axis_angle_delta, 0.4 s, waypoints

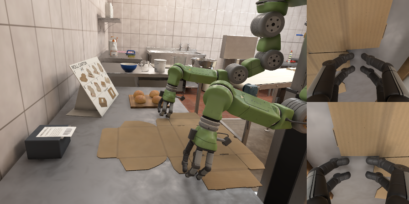R 548 -254 -16, 24 1 -97, -1 100 0, 35, tips 18 -25 131, 18 25 131, -18 25 130, -18 -25 130. L 541 247 3, 26 14 -96, -2 99 14, 15, tips 18 15 146, 18 -17 147, -18 -14 146, -18 14 146. Base. Camera 748 734 404, -14 -94 -33, -99 13 5

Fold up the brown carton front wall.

right position: 0.5 -0.1 0.3; rotation: -0.99 -0.16 -0.01 0.3; gripper: 3.5; thumb: 0.0 0.0 0.0; index: 0.0 0.0 0.0; middle: 0.0 0.0 0.0; ring: 0.0 0.0 0.0
left position: 0.4 0.4 0.2; rotation: -0.96 -0.02 -0.28 0.2; gripper: 1.6; thumb: 0.0 0.0 0.0; index: 0.0 0.0 0.0; middle: 0.0 0.0 0.0; ring: 0.0 0.0 0.0
base: 0.0 0.0 0.0
